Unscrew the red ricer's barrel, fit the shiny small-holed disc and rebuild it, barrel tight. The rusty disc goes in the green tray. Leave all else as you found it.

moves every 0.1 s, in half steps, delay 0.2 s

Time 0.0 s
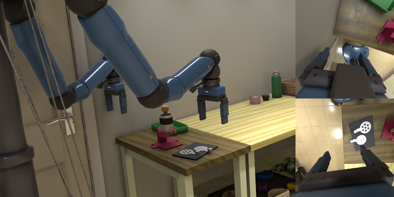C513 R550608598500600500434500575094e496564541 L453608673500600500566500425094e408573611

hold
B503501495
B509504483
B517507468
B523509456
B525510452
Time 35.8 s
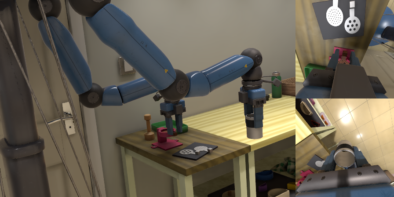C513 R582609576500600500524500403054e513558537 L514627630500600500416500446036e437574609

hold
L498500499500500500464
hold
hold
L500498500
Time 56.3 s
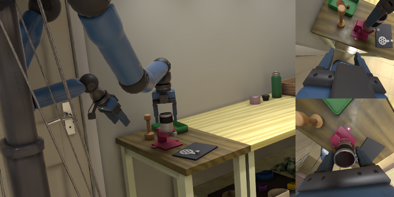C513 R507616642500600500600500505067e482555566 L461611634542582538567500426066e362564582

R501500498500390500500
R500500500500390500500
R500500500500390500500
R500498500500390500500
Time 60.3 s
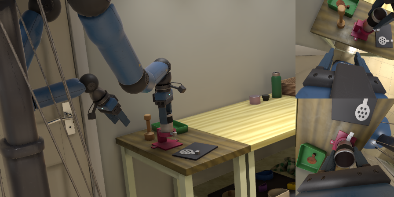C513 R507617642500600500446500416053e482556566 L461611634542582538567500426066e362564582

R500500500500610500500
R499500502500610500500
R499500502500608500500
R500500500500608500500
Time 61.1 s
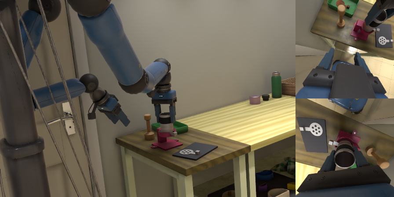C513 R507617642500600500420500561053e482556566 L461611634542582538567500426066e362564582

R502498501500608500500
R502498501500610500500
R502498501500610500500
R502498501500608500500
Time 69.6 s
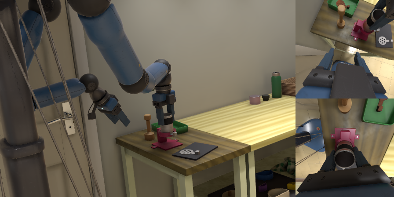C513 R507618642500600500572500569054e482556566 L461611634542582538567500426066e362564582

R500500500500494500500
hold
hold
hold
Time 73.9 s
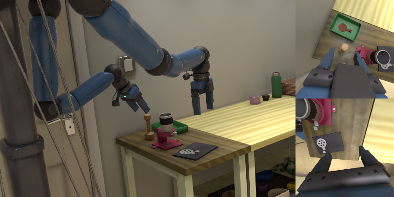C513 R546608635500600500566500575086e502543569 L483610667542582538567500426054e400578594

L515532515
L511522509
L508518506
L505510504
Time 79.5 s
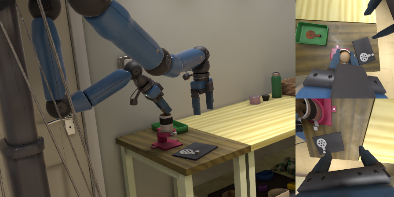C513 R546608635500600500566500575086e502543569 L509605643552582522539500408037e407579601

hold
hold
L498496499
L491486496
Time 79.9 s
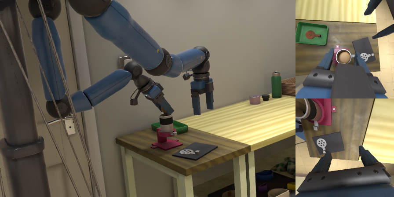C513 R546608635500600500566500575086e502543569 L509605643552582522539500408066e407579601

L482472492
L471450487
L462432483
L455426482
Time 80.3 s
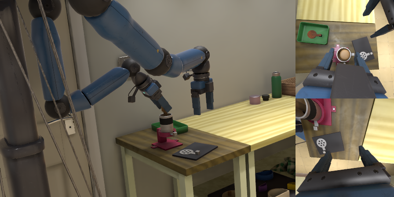C513 R546608635500600500566500575086e502543569 L505599641552582522539500408066e406579600

L457430483
L467448485
L478468490
L491484496
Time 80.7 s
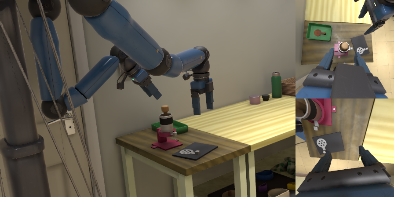C513 R546608635500600500566500575086e502543569 L497584637552582522539500408066e403579599

L498494499
hold
hold
hold
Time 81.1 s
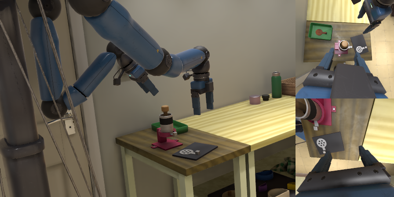C513 R546608635500600500566500575086e502543569 L495582637552582522539500408066e403579599

hold
hold
hold
hold
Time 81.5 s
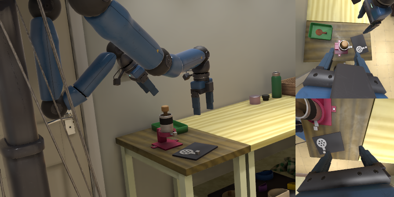C513 R546608635500600500566500575086e502543569 L495582637552582522539500408066e403579599

hold
hold
hold
hold
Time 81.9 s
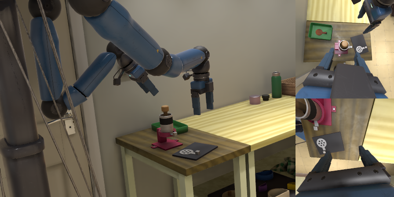C513 R546608635500600500566500575086e502543569 L495582637552582522539500408066e403579599

done
